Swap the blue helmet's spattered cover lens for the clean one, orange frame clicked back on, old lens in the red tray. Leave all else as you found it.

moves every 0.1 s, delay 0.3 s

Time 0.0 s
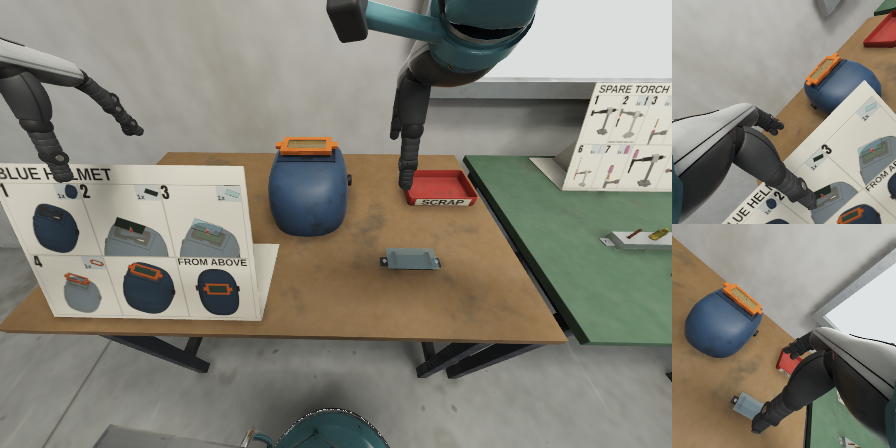C548 R522538316500600500513500599096t515488623i521606624m504606625e590501277 L420538320500600500487500401096t515512623i521394624m504394625e369532260

hold
R500501500 L500501500
Re500498500 Le499497496
Re501495499 Le498492493
R500500500e501492498 Le498488490
Re501491497 L500502500e497487489
Re501490497 Le497485488
Re501490497 Le497484488
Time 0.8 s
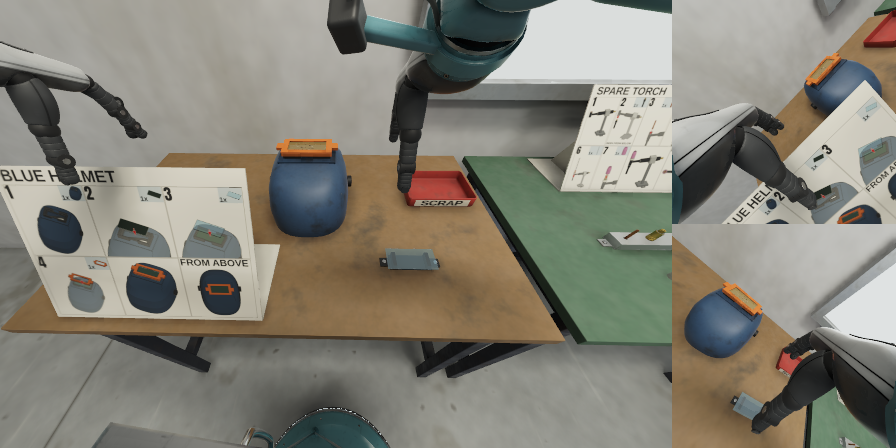C548 R522541317500600500513500599096t515488623i521606624m504606625e591502278 L420542322500600500487500401096t515512623i521394624m504394625e368532259

Re501489497 L500499500e498483489
Re500490498 Le498485491
R500500500e500492498 L500500500e498487492
Re500494498 Le499490494
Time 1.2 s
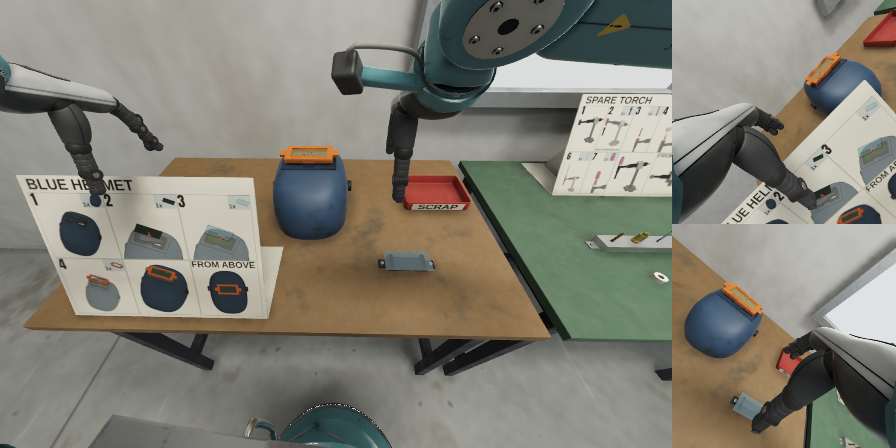C548 R523548320500600500513500599096t515488623i521606624m504606625e591505279 L420548325500600500487500401096t515512623i521394624m504394625e368533258

R500499500e500496499 L500499500e499494496
R500499500
hold
hold
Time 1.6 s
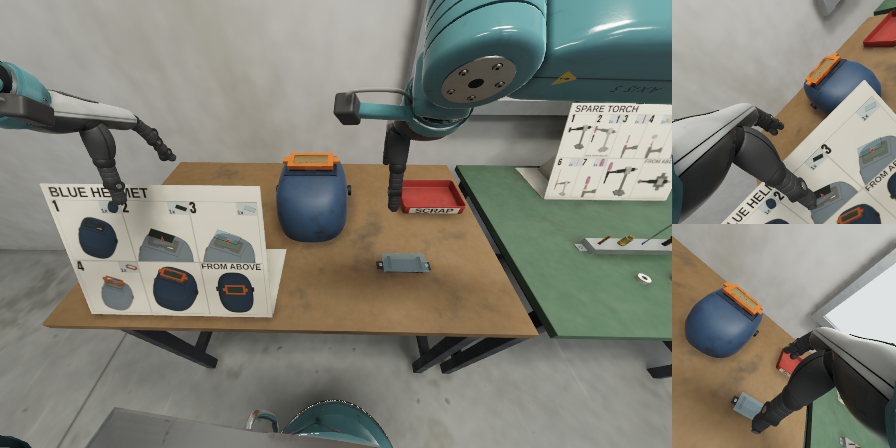C548 R523555323500600500513500599096t515488623i521606624m504606625e592508282 L421555328500600500487500401096t515512623i521394624m504394625e367534258

hold
B501500502
B508502514
B518506532
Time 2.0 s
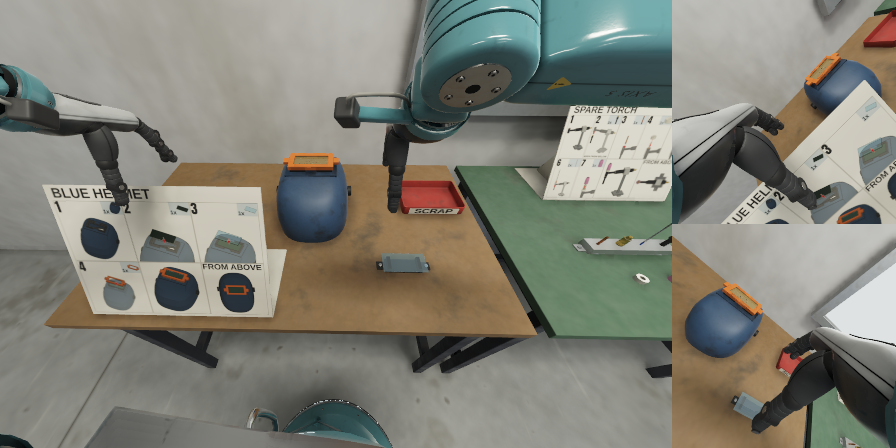C548 R523555323500600500513500599096t515488623i521606624m504606625e592508282 L421555328500600500487500401096t515512623i521394624m504394625e367534258

B527510548
B532511554
B530510551
B522507539
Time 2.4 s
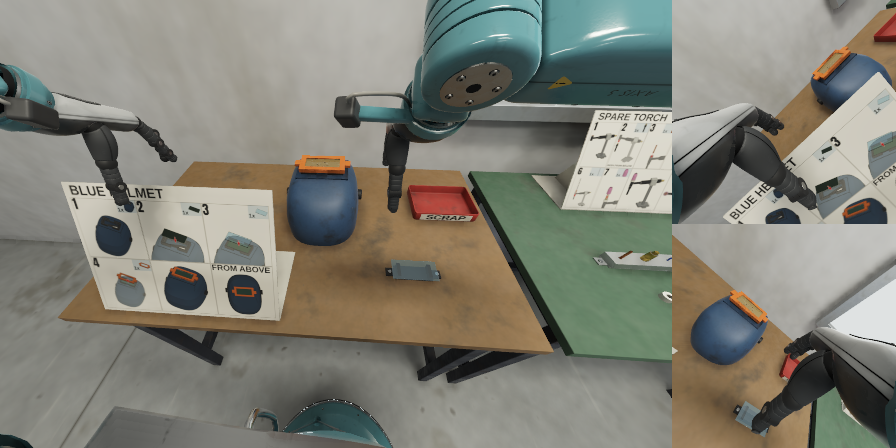C548 R523555323500600500513500599096t515488623i521606624m504606625e591508282 L421555328500600500487500401096t515512623i521394624m504394625e367534258

B511504520
hold
hold
hold
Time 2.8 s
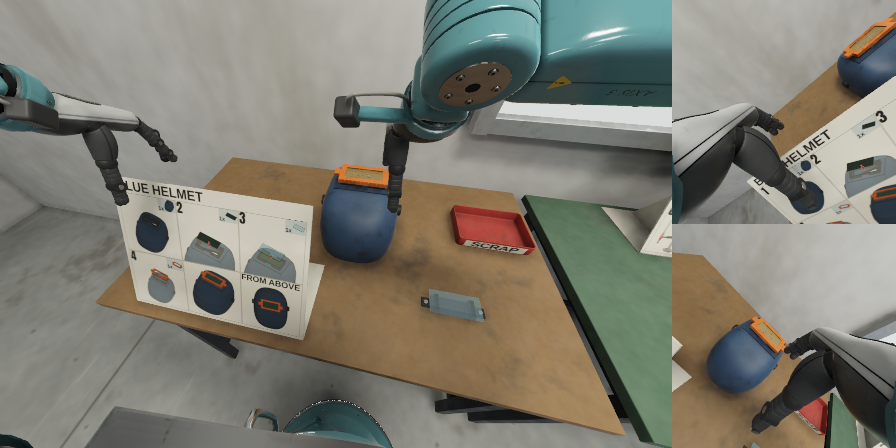C548 R523555323500600500513500599096t515488623i521606624m504606625e592508280 L421555328500600500487500401096t515512623i521394624m504394625e368534258

hold
hold
hold
hold
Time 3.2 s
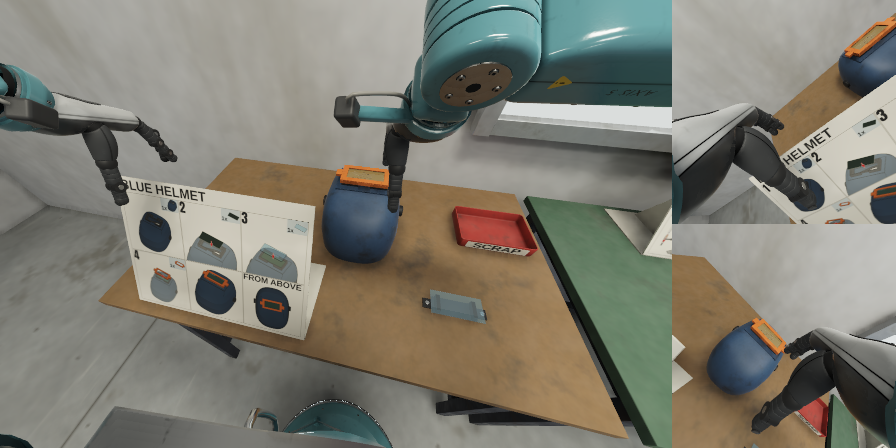C548 R523555323500600500513500599096t515488623i521606624m504606625e592508282 L421555328500600500487500401096t515512623i521394624m504394625e367534258

hold
Ri501500500
Ri502500500m501500500
Ri502500500m502500500
Rm502500500
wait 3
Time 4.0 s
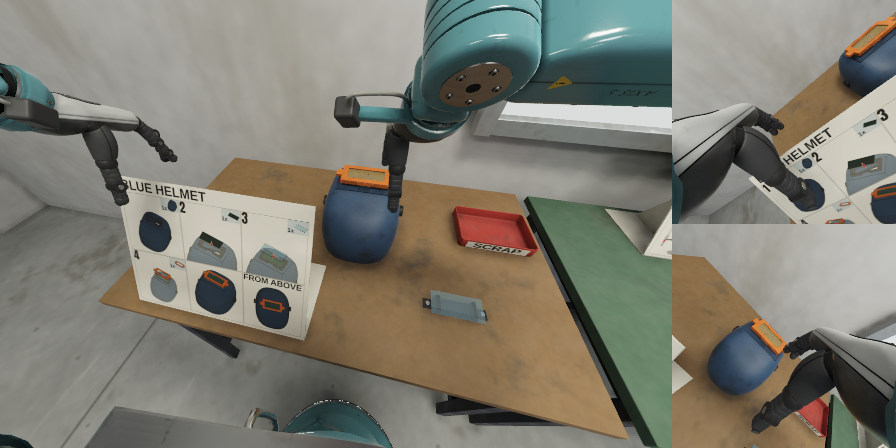C548 R523555323500600500513500599096t515488623i523605624m506606625e592508282 L421555328500600500487500401096t515512623i521394624m504394625e367534258

R501504503501496500500t500501500i500497501m500499500 L510496506
R503509507502492500500t500506501i500490501m500493500 L521492512
R506515513502487501500t500511501i500486501m500488500 L534489520500501500500
R507519516503484502500t500514501i501488500m500488500 L543489525
R508521517503483502500t500506500i501497500m500490500 L548493527501502500500
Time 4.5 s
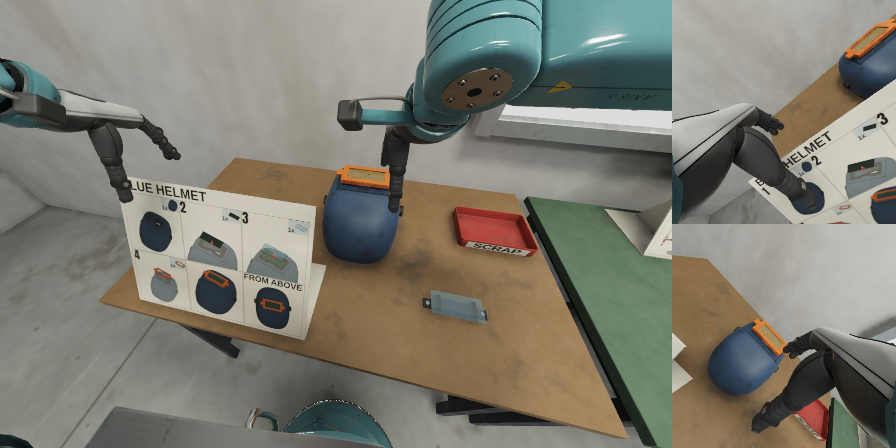C548 R523556324500600501509499600096t515489623i523603625m506606625e592509282 L424554329500600500487500401096t515512623i521394624m504394625e368534260

R508521517503482501500t500505500i500498500m500495500 L549499528
R507520517504482501500t500504500i500498500m500499500 L548505528501501500500e533497539
R507520517504482502500t500515500i499492500m500495500 L547510527501501500500
R507521517503482502500t500503500i500499500m500498500 L547514527501502500500
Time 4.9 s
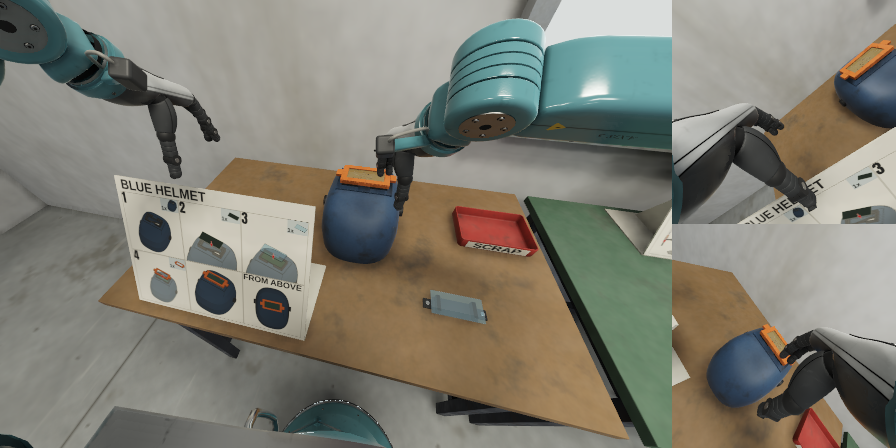C548 R526564331498600504486495599074t515502624i524591626m506591625e599517280 L442550340500600500485500401096t515512623i521394624m504394625e378533280

R507521517503482502500t500497500i500502500m500499500 L547518527
R507521517504482501500m500502500 L545521526
R508520516504482501500m500501500 L545522526501501499500
R508520516503483502500 L544522526501502499500
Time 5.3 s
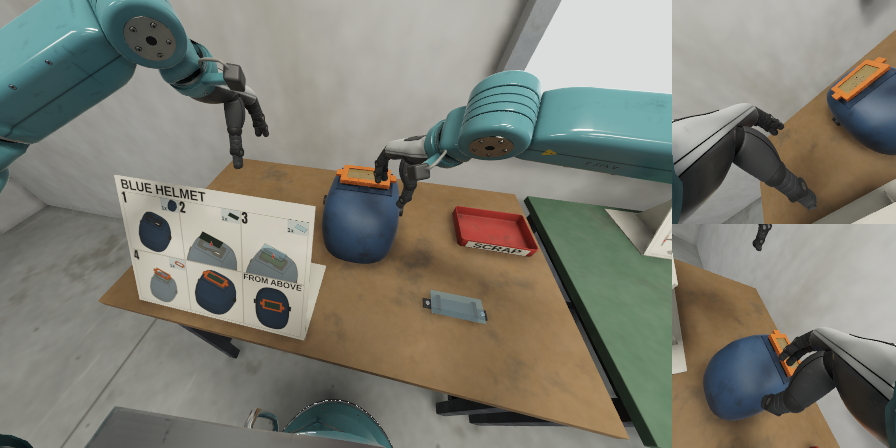C548 R529573338494600508460490591063t515510625i524587626m506588625e606525278 L462555351500600500483500401096t515512623i521394624m504394625e394533295

R507520516503483502500e501510500 L544523526501502500500
R504516512503486501500e497494502 L544523526
R505510509503491500500e495480502 L544522526502501500500
R505504506e496483501 L544520526502502499500
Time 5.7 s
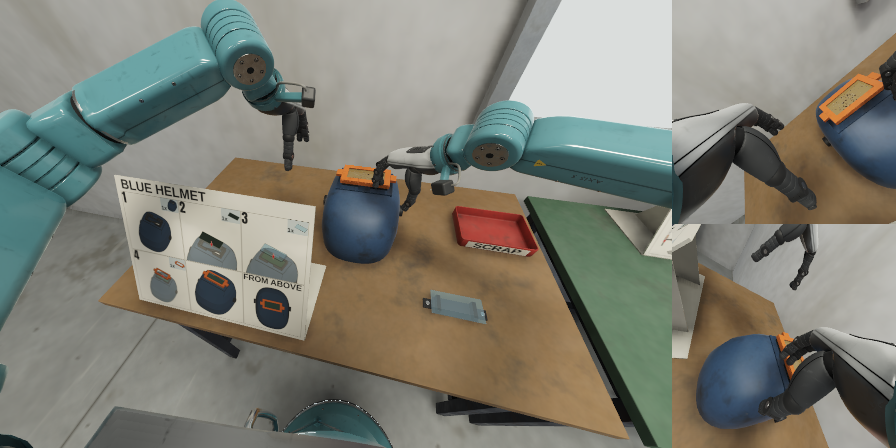C548 R532582346489599511436485575069t515505625i524589626m506589625e609533277 L484565363500600500481500402096t515512623i521394624m504394625e416537307

Re499494500 L543518525
L535514521501501500500
L525510515501501500500
L512504509
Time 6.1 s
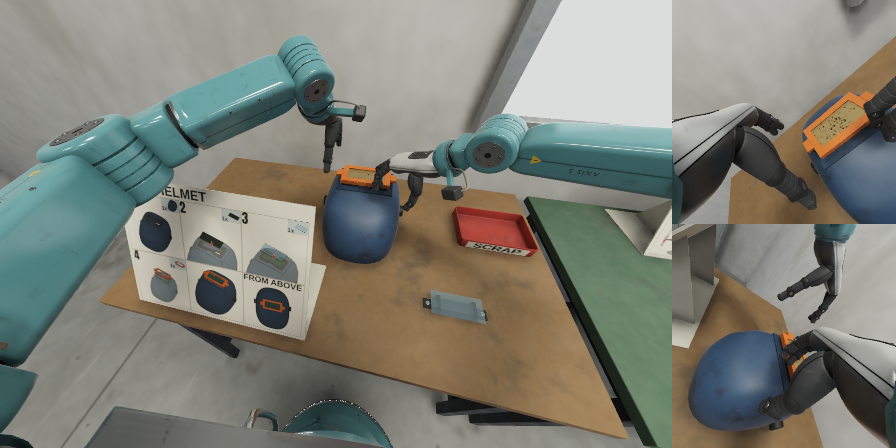C548 R534585349488598512430483569069t515505625i524589626m506589625e607528277 L503574374500600501479501402096t515512623i521394624m504394625e436539311

hold
L499500501
hold
hold
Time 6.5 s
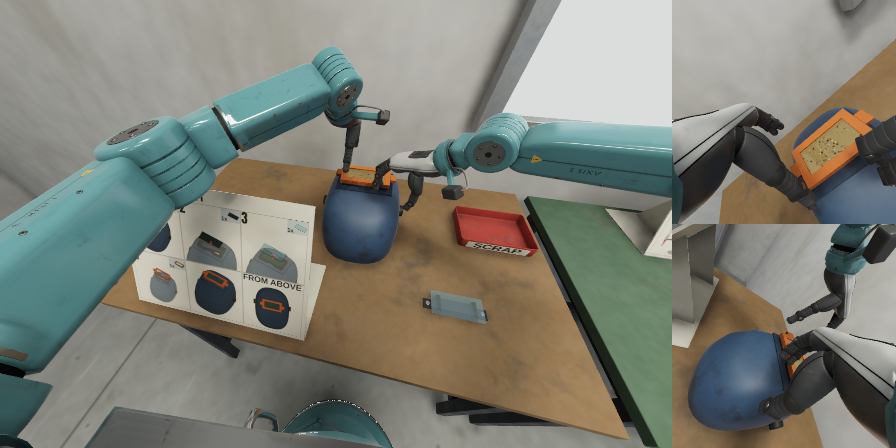C548 R534585349488599512430483570069t515505625i524589626m506589625e607528277 L510576378500600502479502402096t515512623i521394624m504394625e445539311

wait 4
R497500499500499501500
hold
hold
hold
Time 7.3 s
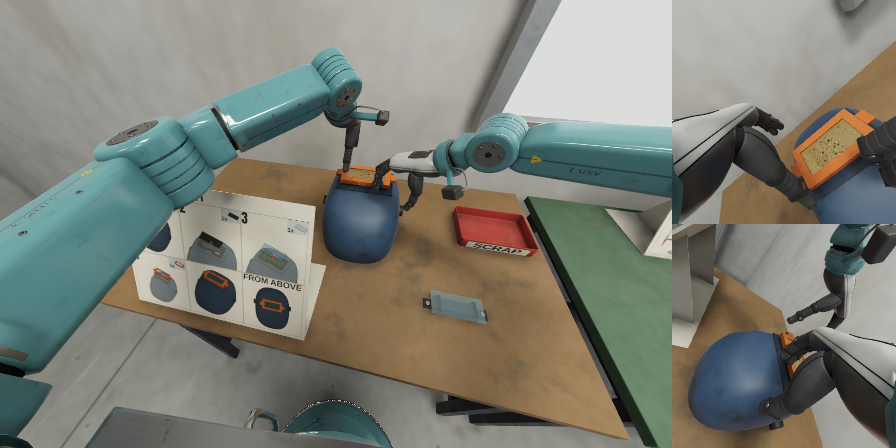C548 R533585349488599512430483569069t515505625i524589626m506589625e607528277 L509576378500600502479502402096t515512623i521394624m504394625e445539311

R501509499500500499500 L507504499t500498501i500502501m500503500
R503518499 L515509497t500496501i500505501m500505500
R503521499 L524515495m500505500
R502517500 L528520494t500497501m500501500e522505496
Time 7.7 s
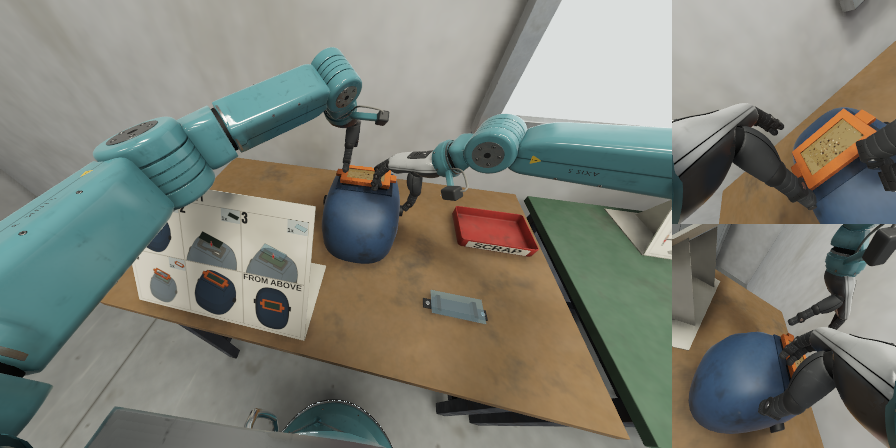C548 R533585348487598512430482569069t515505625i524589626m506589625e607529277 L510576378500600502479502402096t515512623i521394624m504394625e446540311

R500510500 L521522495t500489502i500506501m500502500
L511521497t500497500i500502500m500502500
L504517499t500493501i500505501m500503500
L501512500t500504499i500498500m500501500
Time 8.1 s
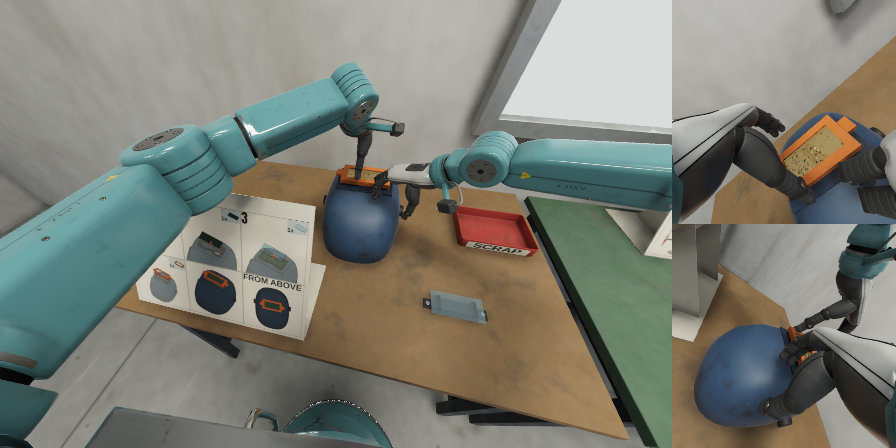C548 R534593348488599512430483569069t515505625i524589626m506589625e607532278 L519583376500600502479502402093t515507624i521400625m504398625e454542309

L500506500
hold
hold
hold
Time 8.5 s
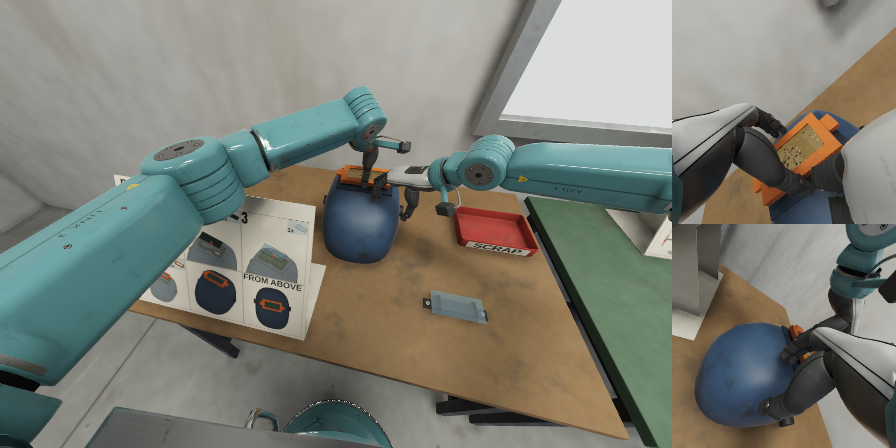C548 R534593348488599512430483569069t515505625i524589626m506589625e607532278 L521590375500600502479502402086t515503625i521402626m504401625e455545309

L500500500
R501500500
R502500500
hold
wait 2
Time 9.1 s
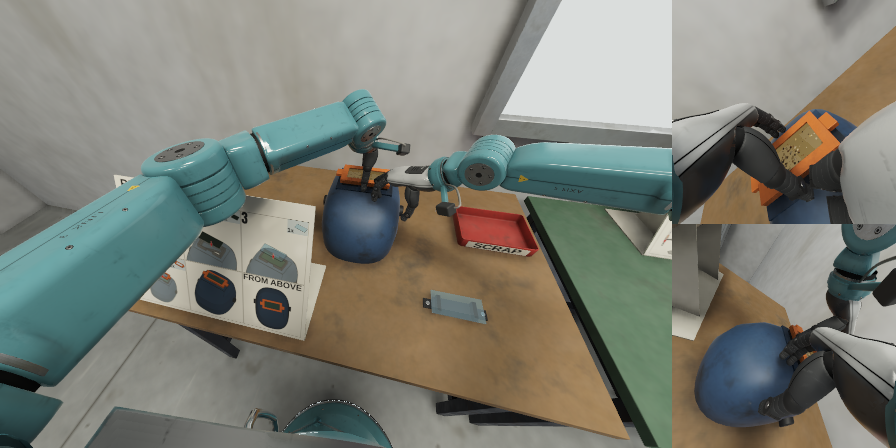C548 R534593348488599512430483569069t515505625i524589626m506589625e607532278 L521590375500600502479502402089t515505625i521401626m504401625e455545309

Lt500495500i500503500m500505500
hold
Li500503499m500505500
Lt500496500i500503499m500505500
Lt500496500i500503500m500505500
Lt500496500i500506500m500505500
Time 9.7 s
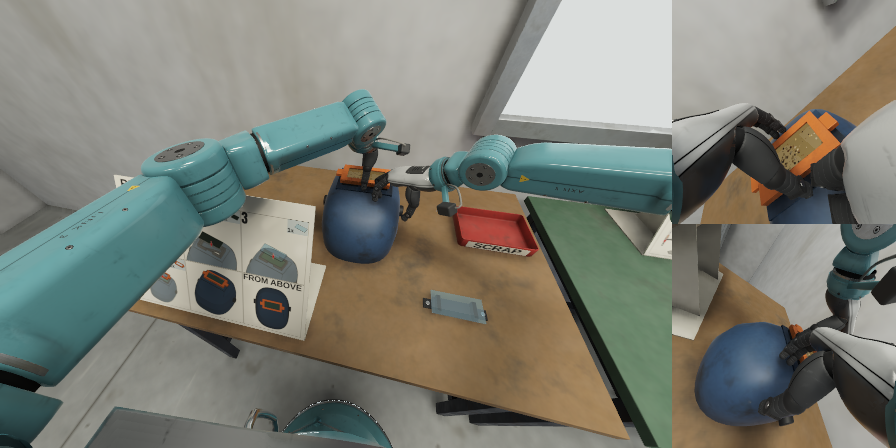C548 R534593348488599512430483569069t515505625i524589626m506589625e607532278 L521590375500600502479502402081t515501625i521404626m504405625e455545309

Lt500496500m500505500
Lt500496500i500505500m500505500
Lt500501500i500505500m500501500
Li500505500
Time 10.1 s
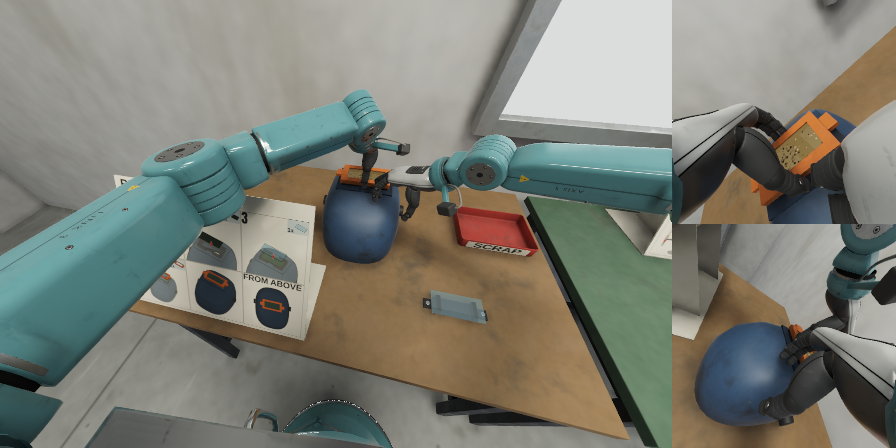C548 R534593348488599512430483569069t515505625i524589626m506589625e607532278 L521590375500600502479502402071t515497625i521410625m504411625e455545309

Lt500492500m500503500
Lt501473498i500514499m500509499
Lt502457492i499525497m500514498
Lt503454490i499529496m500516497
R500502500 Lt503454489i499531495m500518497
R500505500
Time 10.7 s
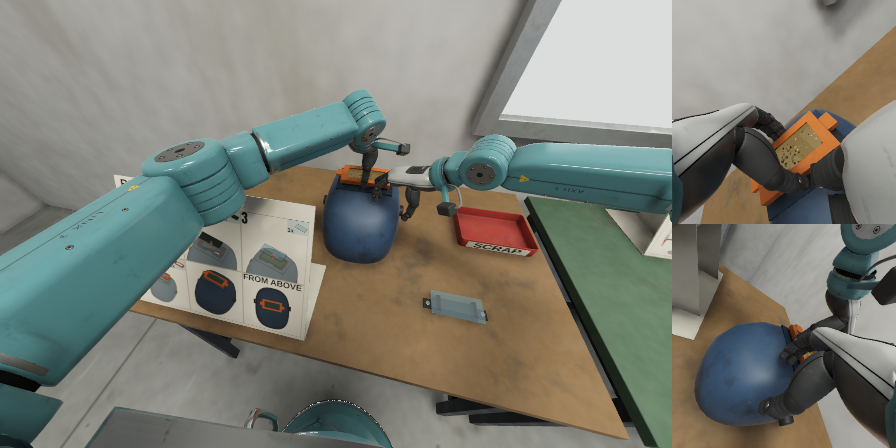C548 R534593348488599512430483569069t515505625i524589626m506589625e607532278 L521590375500600502479502402065t515494625i521414625m504413625e455545309

R500508500
R501508499
R502507498
R503509498
R502511498
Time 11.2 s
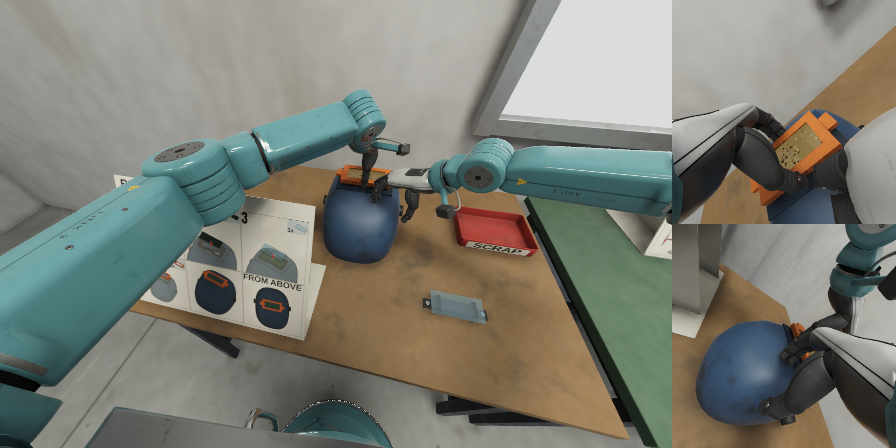C548 R534595348488598513430482569069t515505625i524589626m506589625e607533278 L521590375500600502479502402064t515493625i521414625m504414625e455545309

R503512498 L500499501
R503513498 L500498501
R503514498m500498502 L500497501
L500495501
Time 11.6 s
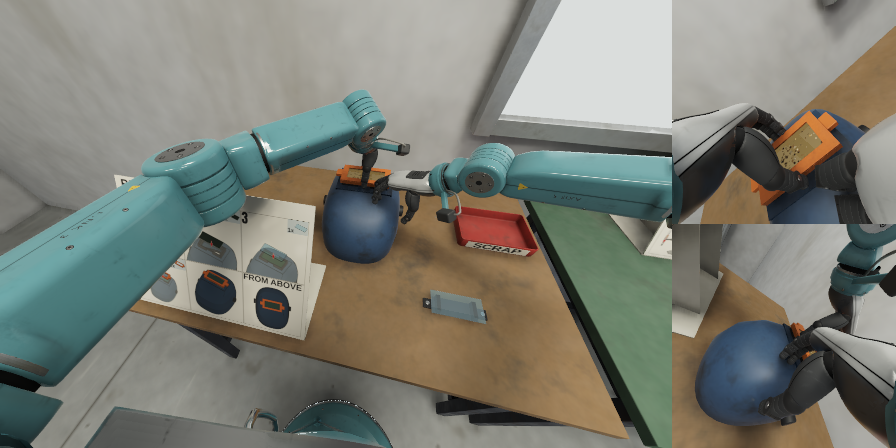C548 R534596348487598515430480568070t515505625i524589626m506591624e608534277 L521590376500600502479502402064t515493625i521414625m504414625e455545309

Rm500497503 L500493501
Rm500496503 L500494501
L500497501
R501513498m500495503 L500497501
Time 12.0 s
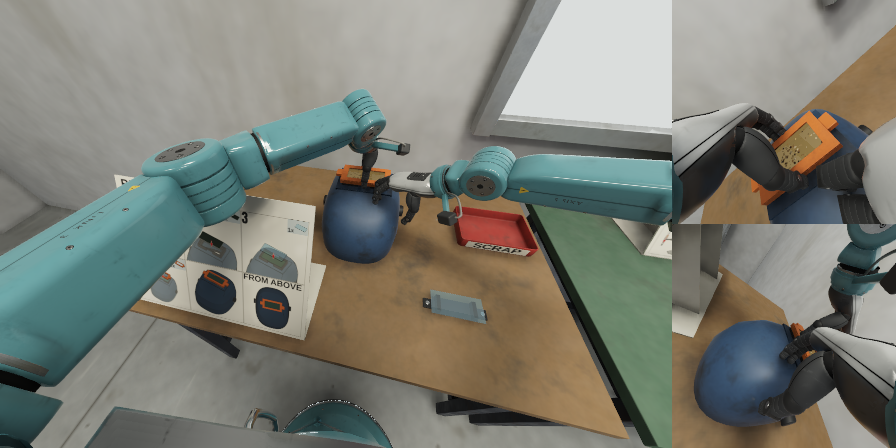C547 R535596348486598516430479568071t515505625i524589626m507592624e609534277 L521588376500600502479502402064t515493625i520414625m504414626e455544309

R501512498 L500496501
R501511499 L500497501
Rm499495502
L500500501
